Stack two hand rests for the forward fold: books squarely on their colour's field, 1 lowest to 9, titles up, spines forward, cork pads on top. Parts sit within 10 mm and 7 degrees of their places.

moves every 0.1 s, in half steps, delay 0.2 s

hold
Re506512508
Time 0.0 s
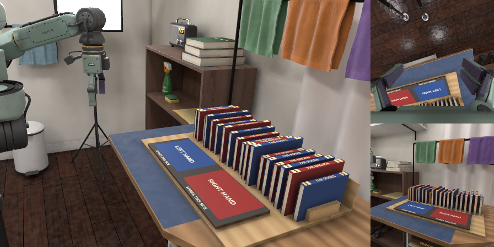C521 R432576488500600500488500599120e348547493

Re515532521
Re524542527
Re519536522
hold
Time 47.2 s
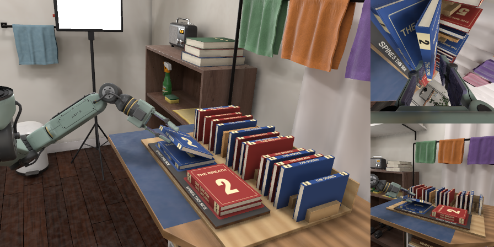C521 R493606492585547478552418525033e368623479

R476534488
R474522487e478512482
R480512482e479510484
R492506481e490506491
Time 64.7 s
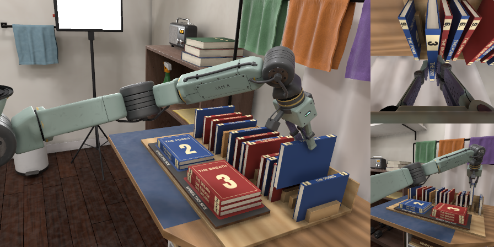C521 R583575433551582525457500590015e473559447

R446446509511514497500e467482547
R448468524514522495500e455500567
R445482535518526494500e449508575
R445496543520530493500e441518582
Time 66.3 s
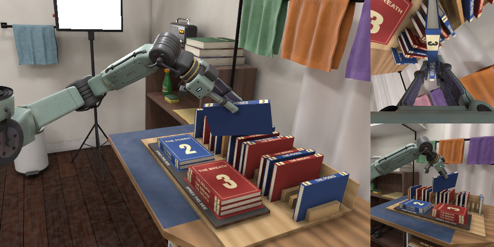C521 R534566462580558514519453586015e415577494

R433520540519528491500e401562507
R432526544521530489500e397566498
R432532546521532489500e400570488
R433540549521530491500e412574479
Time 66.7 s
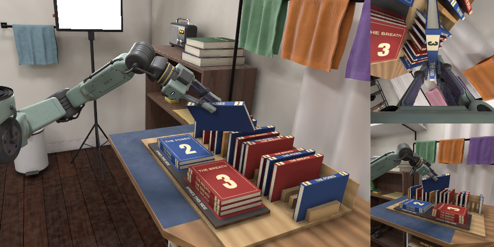C521 R520570470586550503533439572015e394591496

R437548552522530494500e425576472
R441554551524530494500e434570468
R447556550524530494500e447560467
R452556547524528494500e461552469
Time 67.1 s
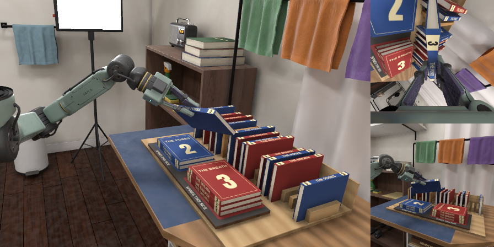C521 R506579481589545491543426552015e377607490

R460554543524526496500
R471542532519520497500
R482528520513514497500
R491520510
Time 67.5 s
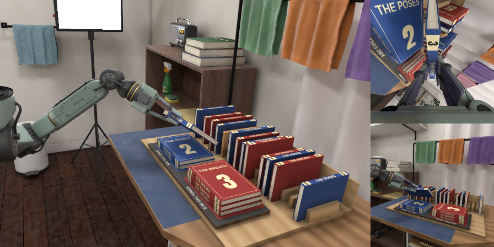C521 R496591491587544480548418530015e370617484

R497516503502502501500
R500510500
hold
R500500500501500498500
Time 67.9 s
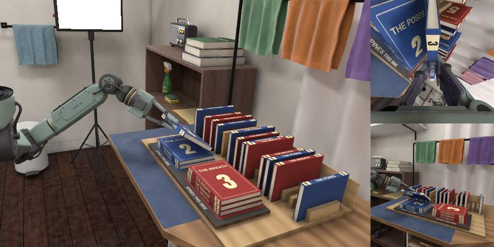C521 R494596493587545478550417524015e370619483

hold
hold
R500512500
R502524501500500500518
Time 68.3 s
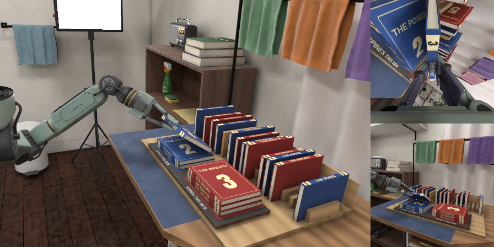C521 R494596493587545478549416524015e370619482

R502518501
hold
hold
hold
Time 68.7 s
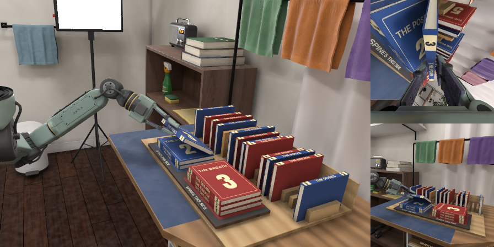C521 R495599493587545478549416524026e370621481

hold
R498502499
R493514496497500505500e490496497
R487528494496500509500e486496496
R482538491495500511500
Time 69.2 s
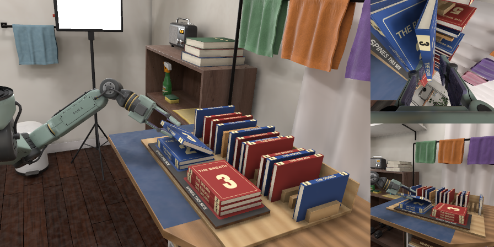C521 R494600493587545478550417524033e369621481

R480542491494500513500
R476532489
R474520487
R480512482
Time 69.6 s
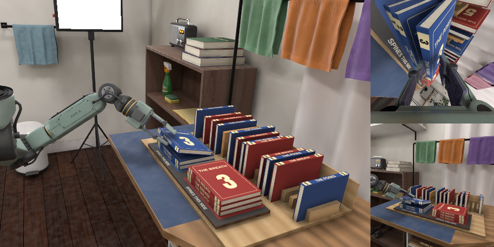C521 R490608491583551476556422527033e366623478

R492506481
R512498495
R527492507
R517488507
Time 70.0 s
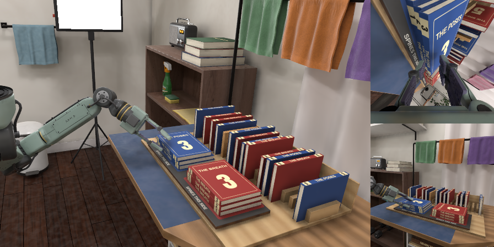C521 R487610487583551476556422527033e365626476

R501484498498500501500e497484510
R498476493493494504500
R508470494486486507500
R523464492479480511500
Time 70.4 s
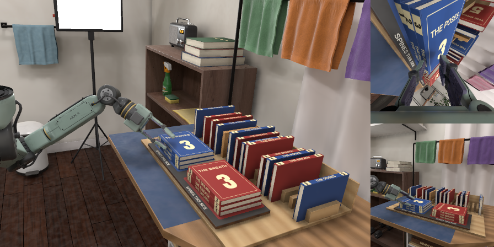C521 R490607488582552476557423529033e366622479

R533458492476474512486
R542456490476472514500
R549456488478472513500e539438539
R555460488478470513500
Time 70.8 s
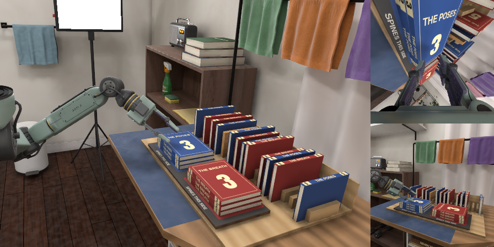C521 R495599487581555481557434549030e372612486

R557462486478468513500
R564464484480468511500
R566468484483468510500
R569472483483466510500
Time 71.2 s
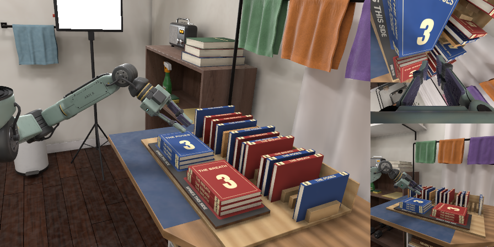C521 R508590484578561489549449571019e384598494

R571476482483466510500e576434512
R572482480483466510500e579440504
R572484480483464510500e588446496
R572490480485464509500e587454490
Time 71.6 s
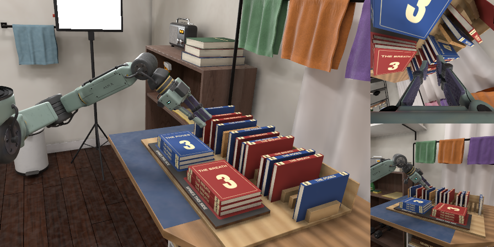C521 R523585480575567499534463587019e401585496

R572494478486464507500
R570500479484464506500
R570502479484466506500
R568504479484464506500e585468467
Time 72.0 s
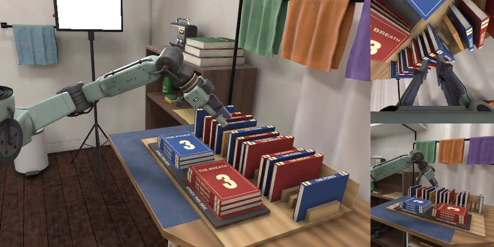C521 R538583475569572510511476596019e421576493

R563508479484464506500e580470463
R559508480486464505500e570478463
R557510482486464505500e569484458
R547508486485466502500e558486461
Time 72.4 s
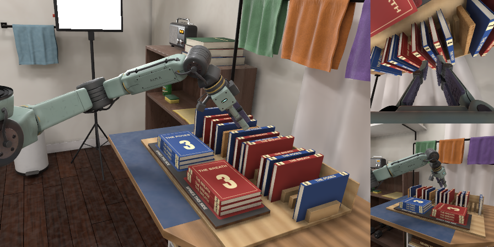C521 R553584471561577518486488598019e438570485

R538510487485468502500
R527506493489474501500
R520506493494480500500
R513508499496490501500
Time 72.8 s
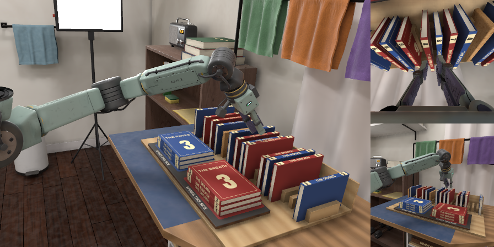C521 R563586468553581523462498593019e450568477

R508510502
hold
hold
hold
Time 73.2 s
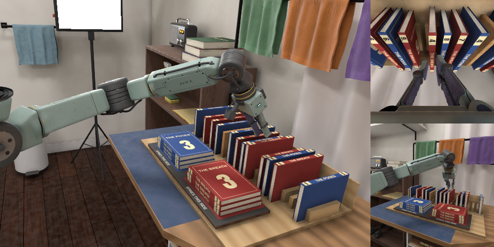C521 R565588468551582525456500590019e452568476

R505510503
R514522508
R526538511
R531548514
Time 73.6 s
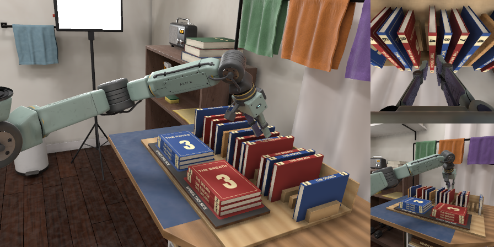C521 R566589468551582525456500590019e453569475

R524540512
R513522506
R505508503
hold
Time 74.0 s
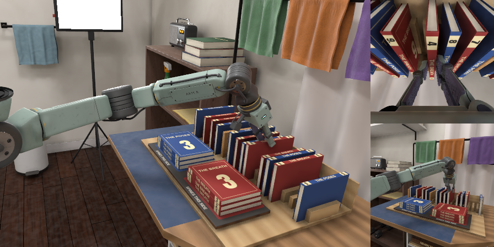C521 R572598471551582524457500590019e455573473

hold
R500500500500500500488
hold
hold
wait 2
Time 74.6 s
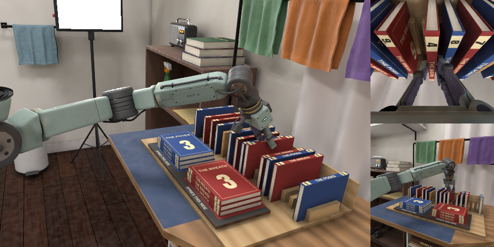C521 R572598471551582525457500590019e455573473

hold
hold
hold
R500498500
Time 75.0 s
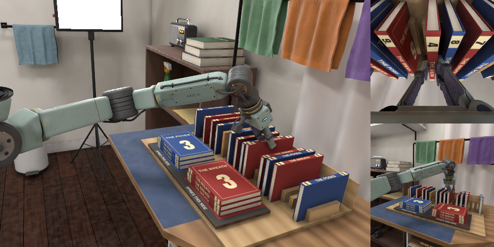C521 R572598471551582525457500590015e455573473

R500486500e496488501
R499472498e498476499
R495448497
R489430493
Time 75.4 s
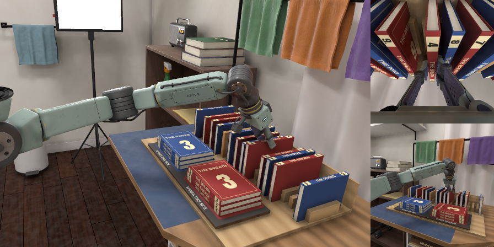C521 R572597471551582525457500590015e455571473

R480416491
R471408486
R460402481501500498500e482448506
R452406477502500499500
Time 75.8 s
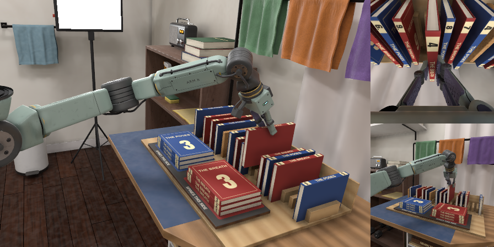C521 R569581469551582524457500590015e455563472

R454424478507508498500
R461448477511516497500
R468472481516522496500
R472486482518528494500
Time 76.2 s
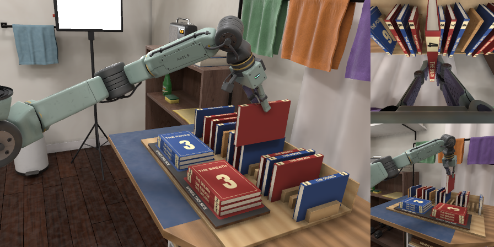C521 R559563464554580525460498592015e449555475

R474496481520530493500
R476504481522530494500e461512529
R476508481522530494500e461516529
R477510484520530493500e462518527
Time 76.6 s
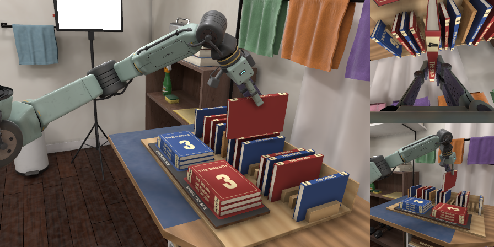C521 R553561460563574525479485597015e442557481

R477512484520528493500e462518525
R476514481520528493500e463518523
R474510481519528492500
R474512481518528494500
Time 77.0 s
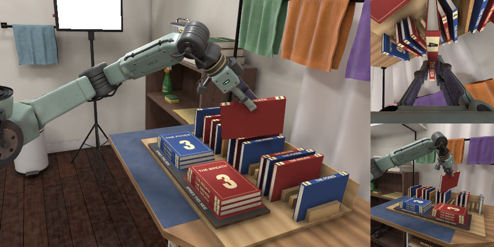C521 R548563456572566522499470595015e433561487

R472510480520528495500
R472512480519526492500
R470512480519526492500
R470512480519526492500
